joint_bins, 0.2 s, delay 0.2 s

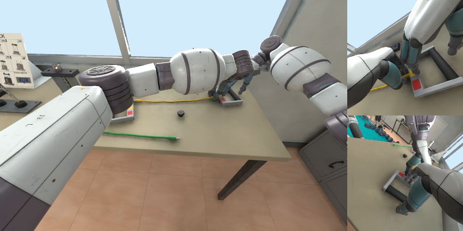R joints 105 43 -54 57 111 -100 -88, 837 -348 36, -2 14 -99, -24 96 14, 92, tips 22 3 153, 30 118 154, 7 112 154. L joints 118 -1 -87 77 45 -93 90, 818 -239 21, 0 2 -100, -97 -25 -1, 7, tips 15 -44 152, 31 -71 154, 13 -73 156. Torso joints 288. Base. Camera 255 -2 441, 71 -2 -71, -3 -100 0

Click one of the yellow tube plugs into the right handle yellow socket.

130 129 129 129 128 125 131 147 128 134 128 128 123 128 128 122 128 128 128 128 129 128 127 128 14 125 165 142 129 103 137 127 109 134 128 128 128 128
